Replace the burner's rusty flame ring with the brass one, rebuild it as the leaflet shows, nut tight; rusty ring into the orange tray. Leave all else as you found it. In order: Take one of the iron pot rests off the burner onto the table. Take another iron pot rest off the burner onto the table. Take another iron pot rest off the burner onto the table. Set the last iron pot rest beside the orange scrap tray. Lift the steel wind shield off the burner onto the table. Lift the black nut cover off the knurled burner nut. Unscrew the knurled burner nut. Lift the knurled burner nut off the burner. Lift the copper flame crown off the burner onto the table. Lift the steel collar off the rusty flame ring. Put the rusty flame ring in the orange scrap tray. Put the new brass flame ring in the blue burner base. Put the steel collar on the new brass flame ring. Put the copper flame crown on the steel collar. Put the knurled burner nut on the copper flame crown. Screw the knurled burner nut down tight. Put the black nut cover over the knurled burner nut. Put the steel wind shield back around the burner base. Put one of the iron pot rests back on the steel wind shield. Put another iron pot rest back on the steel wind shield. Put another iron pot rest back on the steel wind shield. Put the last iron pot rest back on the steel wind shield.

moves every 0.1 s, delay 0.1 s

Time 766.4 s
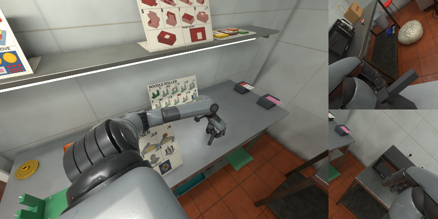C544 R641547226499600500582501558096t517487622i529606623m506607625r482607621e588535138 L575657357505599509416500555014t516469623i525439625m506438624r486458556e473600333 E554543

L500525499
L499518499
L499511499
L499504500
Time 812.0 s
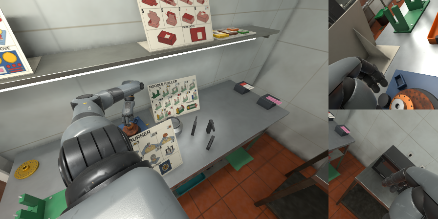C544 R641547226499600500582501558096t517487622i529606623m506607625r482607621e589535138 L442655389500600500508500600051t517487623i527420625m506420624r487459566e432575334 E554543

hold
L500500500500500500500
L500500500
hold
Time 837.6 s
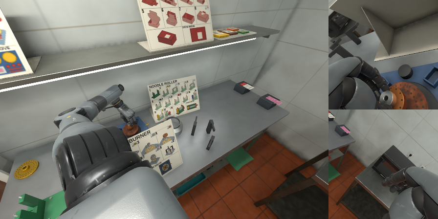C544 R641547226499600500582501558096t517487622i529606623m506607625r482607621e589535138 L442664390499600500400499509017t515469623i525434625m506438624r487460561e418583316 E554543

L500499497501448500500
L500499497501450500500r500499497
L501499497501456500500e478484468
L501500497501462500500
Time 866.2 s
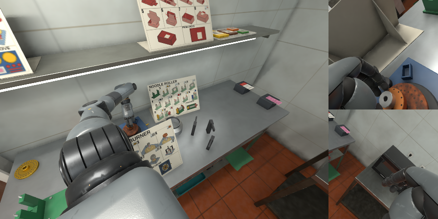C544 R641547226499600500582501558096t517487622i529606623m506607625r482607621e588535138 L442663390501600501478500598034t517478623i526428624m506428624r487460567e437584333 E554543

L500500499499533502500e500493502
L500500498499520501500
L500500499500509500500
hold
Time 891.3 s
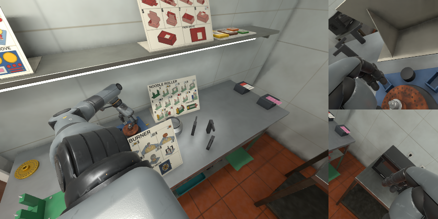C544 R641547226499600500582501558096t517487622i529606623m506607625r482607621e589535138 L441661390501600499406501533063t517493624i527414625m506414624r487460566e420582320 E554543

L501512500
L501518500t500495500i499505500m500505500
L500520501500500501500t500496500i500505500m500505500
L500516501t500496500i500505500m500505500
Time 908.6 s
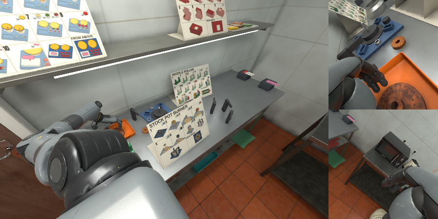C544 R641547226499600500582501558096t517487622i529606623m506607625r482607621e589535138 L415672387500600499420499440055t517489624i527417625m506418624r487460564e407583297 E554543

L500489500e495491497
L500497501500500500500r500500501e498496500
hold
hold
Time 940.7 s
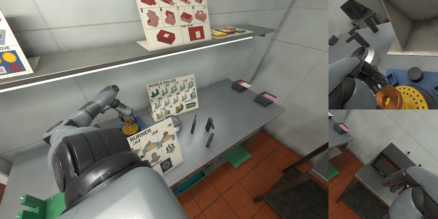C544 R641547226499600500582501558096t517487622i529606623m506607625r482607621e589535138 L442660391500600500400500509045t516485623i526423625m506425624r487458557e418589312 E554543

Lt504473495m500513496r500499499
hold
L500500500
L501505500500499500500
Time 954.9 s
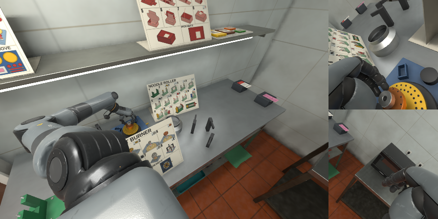C544 R641546226499600500582501558096t517487622i529606623m506607625r482607621e589535139 L441662390499600499413499450034t517478623i526428625m506429624r487460566e405575301 E554543

L501501498501470500500e490481489
L503501499501474500500e494496487
L504500500501479500500i500501500e498516481
R500500500 L503500500501485500500e501521483
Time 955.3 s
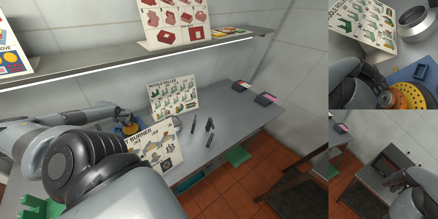C544 R641547226499600500582501558096t517487622i529606623m506607625r482607621e589535138 L441662390500600499445499416034t517478623i526428625m506429624r487460566e402573295 E554543

hold
hold
hold
hold
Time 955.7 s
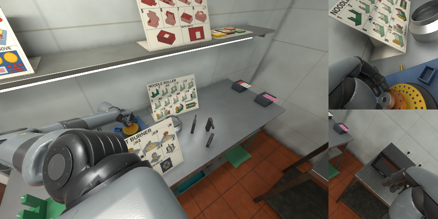C544 R641547226499600500582501558096t517487622i529606623m506607625r482607621e589535138 L442662390500600500450500413033t517478623i526429625m506429624r487460566e403576293 E554543

hold
L500500500500501500500t500496500i500505500m500504500
L499500500500502500500
L499500500500503500500t500496500
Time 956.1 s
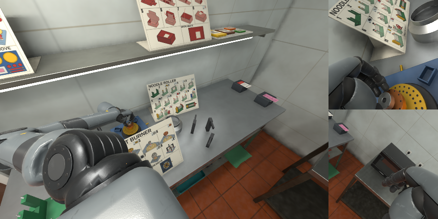C544 R641547226499600500582501558096t517487622i529606623m506607625r482607621e589535138 L442663390500600500449500414028t517476623i525432625m506431624r487460566e402576294 E554543

L500500500500505500500t500496500i500505500m500504500
L499500500500510500500t500496500i500499500m500504501e501497507
L499500500500516500500i500499500e502501506
L499500500499523500500t500501500m500505500e505506508
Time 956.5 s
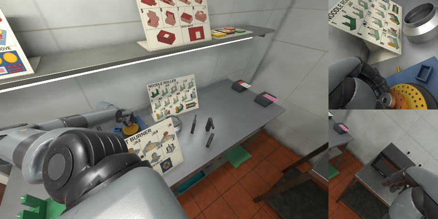C544 R641547226499600500582501558096t517487622i529606623m506607625r482607621e589535138 L441662390500600500436500423023t517473624i525432625m506435625r487460566e403574296 E554543

L499500500499530500500t501491498i499509498m500504498r500500499e511520510
L500500500499534500500t502481495i499514497m500508496r500500497
L500500500499541500500t503471490i499518495m500512494
L500500500499548500500t504469487i499518494m500514493r500500497
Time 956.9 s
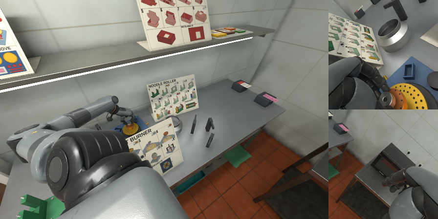C544 R641547226499600500582501558096t517487622i529606623m506607625r482607621e589535138 L441663391500600500403500474019t517470623i525434625m506436624r487460564e409582304 E554543

L501500500499552500500r500500497
L501500500499552500500
L501500500499552500500r500500497
L501499500500552501500r500500497e539496541
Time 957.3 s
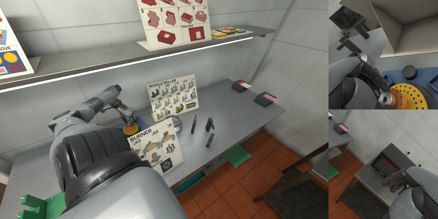C544 R641547226499600500582501558096t517487622i529606623m506607625r482607621e589535138 L442663391501600500409501542019t516470623i525434625m506437624r487460561e425584323 E554543

L501499500500552501500
L501499500500552501500r500499497
L501499500500552502500
L501499500500550502500
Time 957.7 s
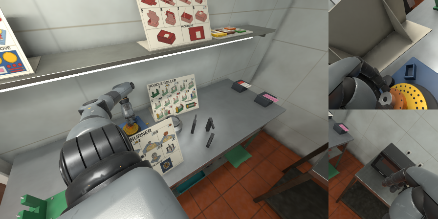C544 R641547226499600500582501558096t517487622i529606623m506607625r482607621e589535138 L442663391501600500466500594019t517470623i525434625m506437624r487459558e439583334 E554543

L501499499500539501500m500513494r500499499
L501499499500525501500
L500499499500513501500
hold
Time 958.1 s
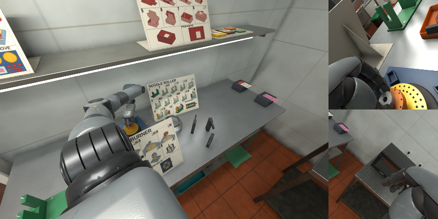C544 R641547226499600500582501558096t517487622i529606623m506607625r482607621e589535138 L442663391501600499507501600019t517470623i525434625m506437624r487458557e440583334 E554543

L500499500501501501500
hold
Lt502476491i499514495m500511495r500499500
Lt501491498i500506499m500504499
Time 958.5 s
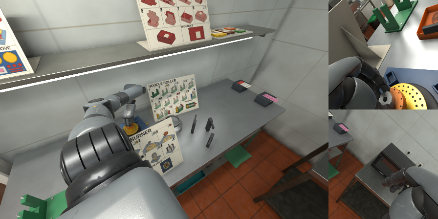C544 R641547226499600500582501558096t517487622i529606623m506607625r482607621e589535138 L442663391500600500508500600019t517470623i525434625m506437624r487458557e439583335 E554543

L500499502t500501500i500499500m500499500r500501500
L500499502500499500500t500501500i500499500r500501500
L500500501500497500500t500502500i500499500m500499500
L500500501500496500500t500503500i500499500m500499500
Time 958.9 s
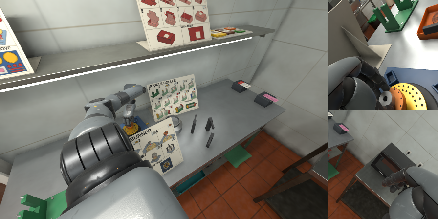C544 R641547226499600500582501558096t517487622i529606623m506607625r482607621e589535139 L442663392500600499506500600023t517472623i526431625m506434625r487458557e440584335 E554543

L500500501501494500500t500506500i500496500m500495500r500500501
L500500500501489500500i500496499m500494499r500501505
L499500500500484500500i500497499m500494499r500501507
L498500500500471500500i500500499m500498500r500501507
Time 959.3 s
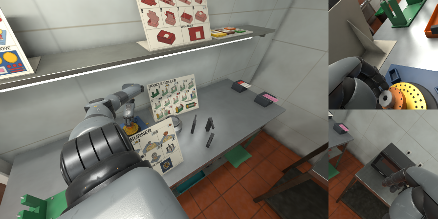C544 R641547226499600500582501558096t517487622i529606623m506607625r482607621e589535138 L442663392500600500490500599033t517477623i526427624m506429624r487459561e441584335 E554543

L499500499500457500500i500501500r500501505
L498500499500450500500i500502500r500500503e478496488
L497500499500449500500r500500502
L497499498501449500500
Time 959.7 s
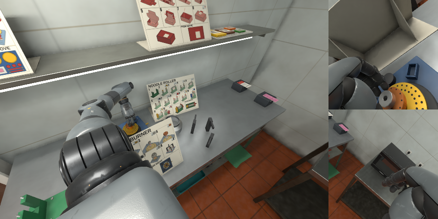C544 R641547226499600500582501558096t517487622i529606623m506607625r482607621e589535138 L441663391499600500421500561033t517478623i526428624m506428624r487460566e432583330 E554543

L498500497501449500500
L499499498501449500500
L500499498501448499500
L500499498502448499500e465491453
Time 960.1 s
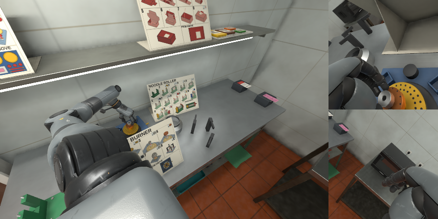C544 R641547226499600500582501558096t517487622i529606623m506607625r482607621e589535138 L441663391499600499400499496033t517478623i526428624m506428624r487460566e414582313 E554543

L500500498502450500500
L501500497501457500500e478480471
L502500498501464500500
L502501498502468500500e489485484
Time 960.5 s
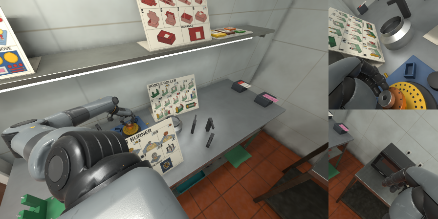C544 R641547226499600500582501558096t517487622i529606623m506607625r482607621e589535139 L441663391499600499424498435033t517478623i526428624m506428624r487460566e404574300 E554543

L502501499502473499500e494504480
L503500500501478499500e499520478
L503500500501486500500
hold
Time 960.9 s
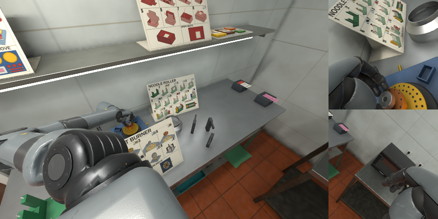C544 R641546226499600500582501558096t517487622i529606623m506607625r482607621e589535139 L442662391500600500450500413033t517478623i526428624m506428624r487460566e403578293 E554543

hold
L500500500500500500500
L500500500
Lt500501500i500499500
L500500499500501500500t500497500i500504500m500505500
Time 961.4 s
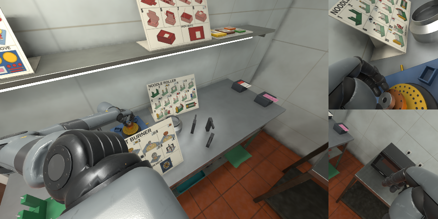C544 R641547226499600500582501558096t517487622i529606623m506607625r482607621e589535138 L442662390500600500450500413033t517478623i526428624m506428624r487460566e403578292 E554543

L500500500500502500500
L500499500500503500500m500505500
L500500500500504500500t500497500i500504500m500505500
L500500500500508500500i500504500m500505500e501498504
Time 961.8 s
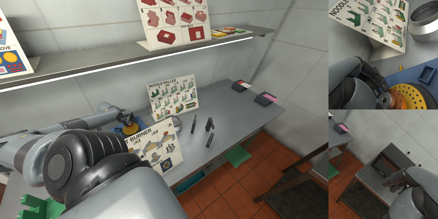C544 R641546226499600500582501558096t517487622i529606623m506607625r482607621e589535138 L442662390500600500447500415026t517475623i525432624m506433625r487460566e403577293 E554543

L499500500500513500500t500497500m500502500e502501505
L499501500499521500500i500499500m500499499e504503509
L499501499499529501500t500501500i500501500m500501499
L499500500499534500500t501489497i499508498m500508497r500500499e511507521
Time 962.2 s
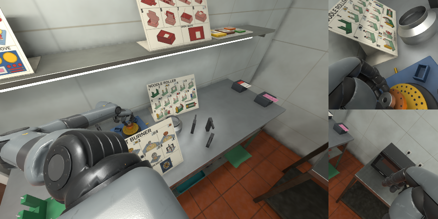C544 R641547226499600500582501558096t517487622i529606623m506607625r482607621e589535138 L441663391500600500428500431023t517473623i525432625m506435624r487460566e405578297 E554543

L500499501499541500500t502477492i499514496m500514495r500500497
L500499500499548500500t503469488i499518494m500517493
L500499500499551500500r500500497
L500499500499552500500m500516493r500500497
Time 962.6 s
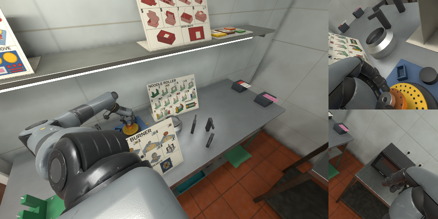C544 R641547226499600500582501558096t517487622i529606623m506607625r482607621e589535138 L442663391500600500401500489019t517471622i525434624m506437624r487460564e415583312 E554543

L501499501500553500500
L501499501500552501500r500500497
L501499500499552501500
L501499500499552501500r500500497
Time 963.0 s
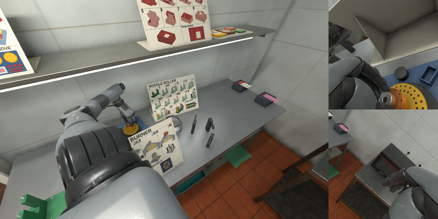C544 R641547226499600500582501558096t517487622i529606623m506607625r482607621e589535138 L442663391501600500430501571019t517471623i525435624m506437624r487460560e432584330 E554543

L501499500500552501500
L501498500500552501500
L501498500500542502500r500499499
L501498500500528502500
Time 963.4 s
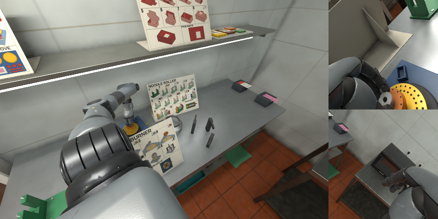C544 R641547226499600500582501558096t517487622i529606623m506607625r482607621e589535138 L442663391501600499489501599019t517471623i525434624m506437624r487460558e440584334 E554543

L501498500500515501500
Lr500499499
Lt503472489
Lt502473490i499515495m500515493r500499499
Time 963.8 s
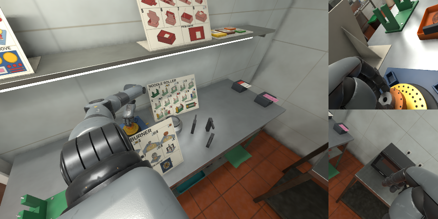C544 R641547226499600500582501558096t517487622i529606623m506607625r482607621e589535138 L442663391500600499508501600019t517471623i525434624m506437624r487458557e440584334 E554543

L501498500501501500500t502474490
L501499501t501488496i499507498m500507497
L501499502t500501500i500499500m500499500
L501499502500498501500
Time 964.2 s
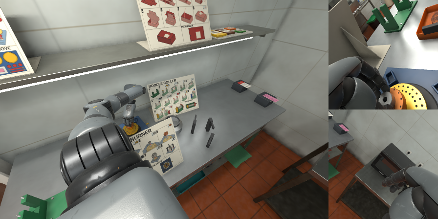C544 R641547226499600500582501558096t517487622i529606623m506607625r482607621e589535138 L442663391500600500509500600020t518471623i525433625m506437625r486458557e440584335 E554543

L500499502500497501500t500502500i500499500m500499500
L500500501500496500500t500502500i500499500m500499500
L500500501500495500500t500504500i500498499m500497499
L500500500500491500500t500505500i500496499m500494499r500501505
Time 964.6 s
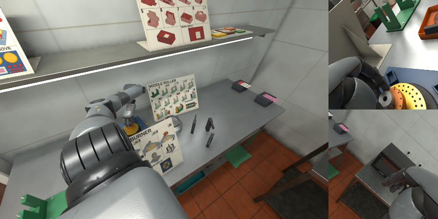C544 R641547226499600500582501558096t517487622i529606623m506607625r482607621e589535138 L442663392500600500504500600025t518473623i526430625m506433625r486458557e441584335 E554543

L499500500501485500500t499504501m500494499
L499500500501473500500t499503501m500496500r500501505
L498500499500459500500i500501501m500499501r500501505e492497497
L498500499500451500500m500501500r500501505
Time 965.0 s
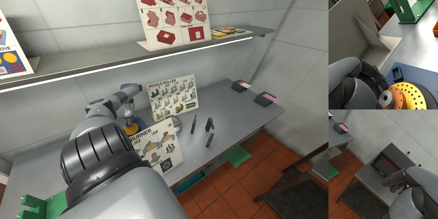C544 R641547226499600500582501558096t517487622i529606623m506607625r482607621e589535138 L442663392500600500462500593035t517478624i526427624m506427624r487459562e439584334 E554543

R499500500 L496500499501449500500m500501500
L497500498501449499500i500501500
L498499498501448499500r500500501
L499499498501449500500e457495458
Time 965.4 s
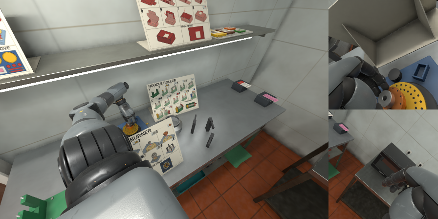C544 R641547226499600500582501558096t517487622i529606623m506607625r482607621e589535138 L441663391499600500412499548034t517478624i526428625m506428624r487460566e424583322 E554543

L500499497501449500500
L501500497501449499500
L500500498501449499500e471489457
L500500498501454500500
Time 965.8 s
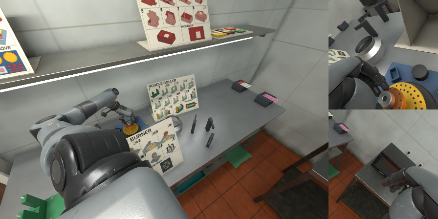C544 R641547226499600500582501558096t517487622i529606623m506607625r482607621e589535139 L441663391499600499404499472034t517478624i526428625m506428624r487460567e408580304 E554543

L501500498502461500500
R500500500 L502501498502466500500e488486481
L503501498501471499500e494503480
L503500500501478499500e500520478
